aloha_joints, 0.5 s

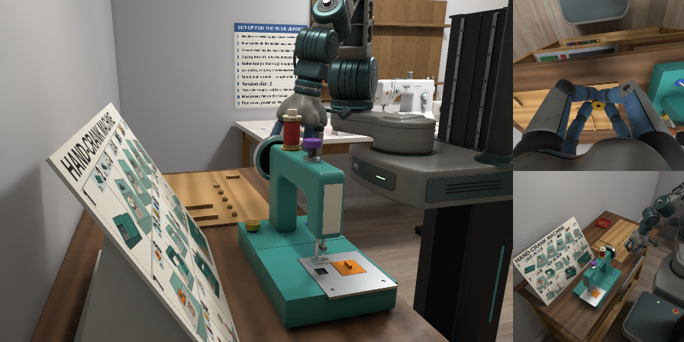R joints 69 -115 0 139 10 35 1, 351 10 108, 18 -2 -98, 77 62 12, 21, tips 0 -13 153, 8 0 151, 0 27 157, -27 0 157. Torso joints 581. Base. Camera 657 812 324, -26 -93 -26, -96 27 0
[1.204, -2.002, -0.002, 2.418, 0.176, 0.610, 0.019, 0.13, 0.000, -0.013, 0.153, 0.008, 0.000, 0.151, 0.000, 0.027, 0.157, -0.027, 0.000, 0.157, 0.581, 0.000, 0.000, 0.000]

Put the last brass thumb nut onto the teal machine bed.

[0.903, -2.100, 0.128, 2.275, 0.215, 0.683, 0.386, 0.04, 0.000, -0.011, 0.152, 0.004, 0.000, 0.149, 0.000, 0.011, 0.149, -0.011, 0.000, 0.150, 0.582, 0.000, 0.000, 0.000]
